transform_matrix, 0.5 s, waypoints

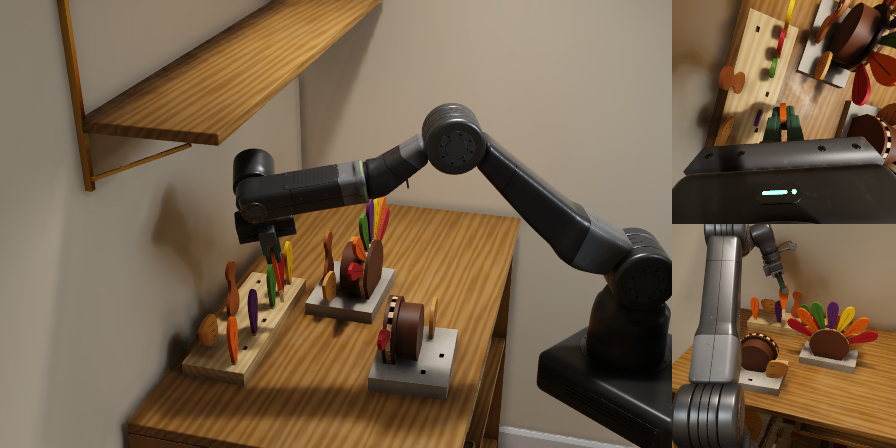R 595 439 199, 21 -29 -94, -54 -83 14, 7. Base. Camera -725 1341 1046, 70 -56 -44, -63 -77 -2
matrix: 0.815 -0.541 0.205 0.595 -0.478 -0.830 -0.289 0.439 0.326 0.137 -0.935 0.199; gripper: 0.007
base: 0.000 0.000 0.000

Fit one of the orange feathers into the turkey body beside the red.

matrix: 0.980 0.007 0.200 0.538 0.066 -0.956 -0.286 0.442 0.189 0.293 -0.937 0.226; gripper: 0.000
